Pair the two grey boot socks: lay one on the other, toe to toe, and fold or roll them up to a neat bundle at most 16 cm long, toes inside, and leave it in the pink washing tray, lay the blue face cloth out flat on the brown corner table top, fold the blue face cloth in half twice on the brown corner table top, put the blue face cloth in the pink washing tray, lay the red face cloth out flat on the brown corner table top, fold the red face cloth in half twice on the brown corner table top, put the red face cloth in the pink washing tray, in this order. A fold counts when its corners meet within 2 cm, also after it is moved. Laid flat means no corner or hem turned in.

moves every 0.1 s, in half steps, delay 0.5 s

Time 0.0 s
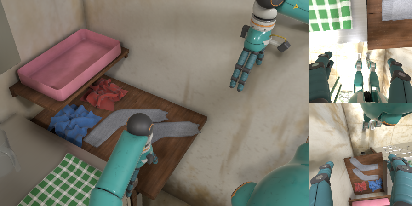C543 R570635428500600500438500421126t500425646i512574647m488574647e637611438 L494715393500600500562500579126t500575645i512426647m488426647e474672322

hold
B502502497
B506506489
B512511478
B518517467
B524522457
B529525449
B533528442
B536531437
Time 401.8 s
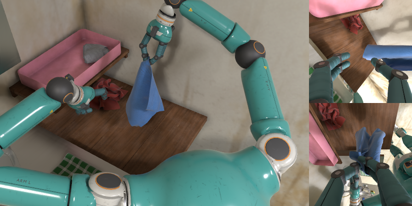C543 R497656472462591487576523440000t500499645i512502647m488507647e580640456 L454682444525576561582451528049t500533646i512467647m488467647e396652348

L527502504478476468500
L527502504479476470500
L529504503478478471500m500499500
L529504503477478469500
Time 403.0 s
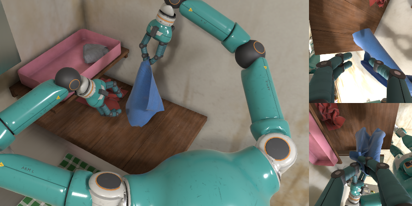C543 R497656472462591487576523440000t500499645i512502647m488507647e580640456 L473684445552575541514445583039t500529646i512472647m488472647e396657364

L526504502478478468500
L526504502479478470500
L526504502480480472500
L523504501482482475500
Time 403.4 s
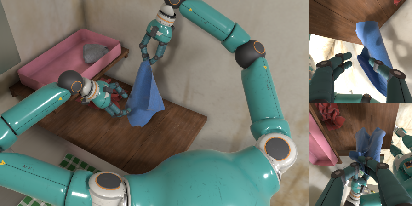C543 R497656472462591486576523440000t500499645i512502647m488507647e580640456 L480685446562568539484463591039t500529646i512472647m488472647e396659366

L519502501484484479500
L514500501489488483500
L511502499492492489500
L506502499494496494500
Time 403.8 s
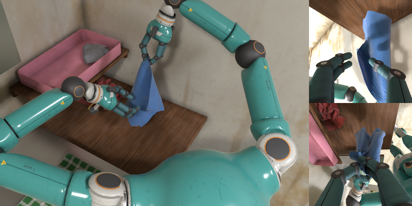C543 R497656472462591486576523440000t500499645i512502647m488507647e580640456 L485685446570560539464482592039t500529646i512472647m488472647e396660367

L503500501499498498500
hold
hold
L511510508t500496500i500504500m500504500
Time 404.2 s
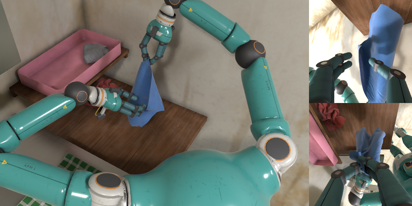C543 R497656472462591486576523440000t500499645i512502647m488507647e580640456 L490685446574554541453498588039t500529646i512472647m488472647e396661367

L525518516t500497499i500503499m500502499
L533522523t500491497i500507498m500507498
L534524525t500498500i500502500m500501500
L529520521t500493498i500506499m500506499
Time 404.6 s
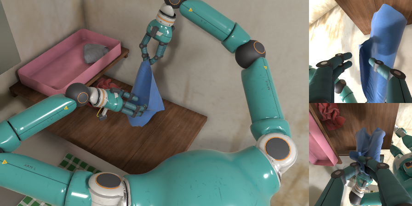C543 R497656472462591486576523440000t500499645i512502647m488507647e580640456 L490685446574553541451500587039t500529646i512472647m488472647e396661367

L521514514500500500500t500502502i500500501m500500501
L511508508t500497500i500503500m500502500
Lt500503502i500498501m500498501
Lm500499501
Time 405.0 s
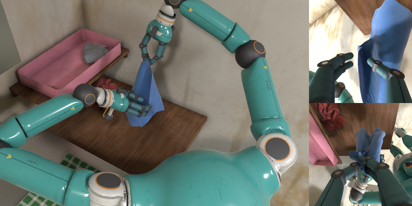C543 R497656472462591487576523440000t500499645i512502647m488507647e580640456 L497690451574553541452500587028t500522644i512477646m488477645e398664376

hold
Lt500496500i500504500m500503500
Lt500494500i500505500m500505500
Lm500505500
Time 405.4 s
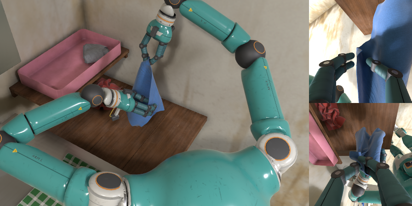C543 R497656472462591487576523440000t500499645i512502647m488507647e580640456 L500692453574553541452500587026t500521645i512479646m488478646e399665380

Lt500495500i500505500m500505500
Lt500495500i500505500m500505500
Lt500495500i500505500m500505500
Lt500495500i500505500m500505500
Lt500495500i500505500m500505500
Lt500495500i500505500m500505500
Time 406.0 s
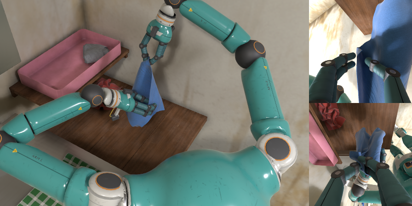C543 R497656472462591486576523440000t500499645i512502647m488507647e580640456 L500692453574553541452500587020t500518646i512481647m488481647e399665380

Lt500495500i500505500m500505500
Lt500495500i500505500m500505500
Lt500495500i500505500m500505500
Lt500494500i500505500m500506500
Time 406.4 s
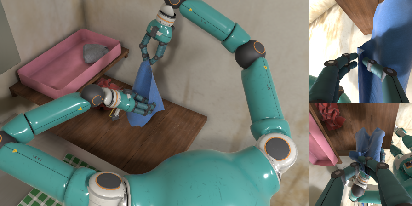C543 R497656472462591486576523440000t500499645i512502647m488507647e580640456 L500692453574553541452500587009t500513646i512487647m488486647e399665380

Li500507499m500506499
Lt500498499i500508499m500507499
Lt500490495i500509496m500508496
Lt500483491i500514493m500513494
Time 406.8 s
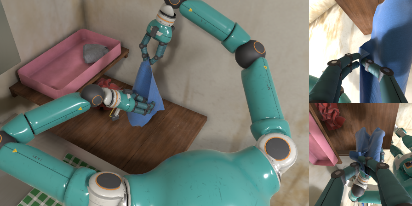C543 R497656472462591486576523440000t500499645i512502647m488507647e580640456 L499692453574553541452500587000t500507646i512492647m488492647e399665380

Lt500477488i500517491m500516492
hold
hold
hold
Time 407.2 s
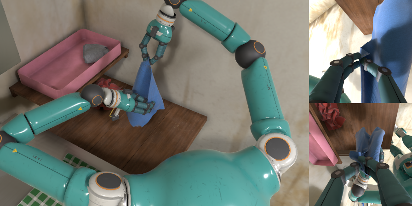C543 R497656472462591486576523440000t500499645i512502647m488507647e580640456 L499692453574553541452500587000t500507648i512493649m488494648e399665380

hold
hold
hold
hold
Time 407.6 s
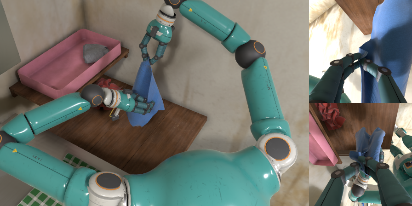C543 R497656472462591486576523440000t500499645i512502647m488507647e580640456 L499692453574553541452500587000t500505646i512494648m488495647e399665380

hold
hold
hold
hold
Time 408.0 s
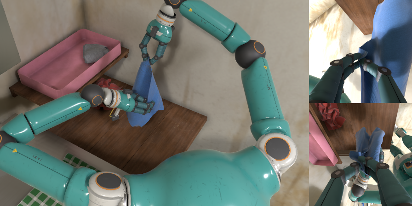C543 R497656472462591486576523440000t500499645i512502647m488507647e580640456 L500692453574553541452500587000t500505646i512494648m488495647e399665380

hold
R509506504502510499500 L492498511503504505500
R520512507504522498500 L485494522507508512500
R528518510504530498500 L482490530509510520500
R533520512503536496500 L478490535510510522500
R536520512503538496500 L477490537511510524500
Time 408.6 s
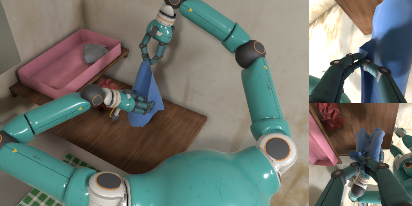C543 R497656472462591486576523440000t500499645i512502647m488507647e580640456 L500692453574553541452500587000t500505646i512494648m488495647e399665380

R533522512504538495500 L475490538511512524500
R533522512504538495500 L475488538512512523500e515484524
R533520512504538495500 L477488537512512523500
R534522513504538495500 L480490538512512523500
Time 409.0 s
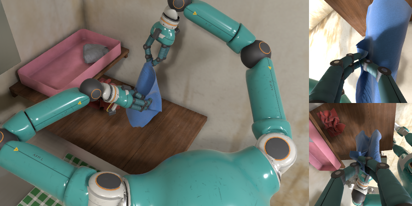C543 R501659473462592494567523430000t500499645i512502647m488507647e586640457 L497691457571558540456492590000t500505646i512494648m488495647e401665382

R534522513507538496500 L482492543511512524500
R532522512509538495500 L490490549513516525500
R532522512509536495500 L496488552513518525500
R531524515511536494500e520488491 L501490556513520525500
